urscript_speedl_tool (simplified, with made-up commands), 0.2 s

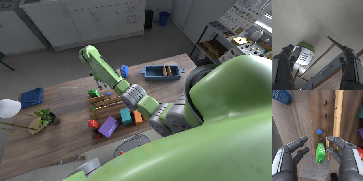R -230 614 414, 1 100 0, 26 0 -96, 51, tips 19 -33 147, 18 33 146, -18 33 146, -18 -34 147. L -532 645 -337, 0 100 0, -84 0 55, 126, tips 18 74 147, 18 -74 147, -18 -74 147, -18 74 147. Base. Head -30 60. Camera 769, 0 87 50, 100 0 0

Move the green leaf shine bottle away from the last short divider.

right: speedl(in_tool([-0.225, 0.037, -0.015, 0.00, 0.01, 0.54]), a=5)
right: rq_move(152)
right: set_thumb([0.000, 0.000, 0.000])
right: set_index([0.000, 0.000, 0.000])
right: set_middle([0.000, 0.000, 0.000])
right: set_ring([0.000, 0.000, 0.000])
left: speedl(in_tool([0.000, 0.000, 0.000, 0.00, 0.00, 0.00]), a=5)
left: rq_move(0)
left: set_thumb([0.000, 0.000, 0.000])
left: set_index([0.000, 0.000, 0.000])
left: set_middle([0.000, 0.000, 0.000])
left: set_ring([0.000, 0.000, 0.000])
set_base([0.000, 0.000, 0.00])
set_head([0.00, 0.00])
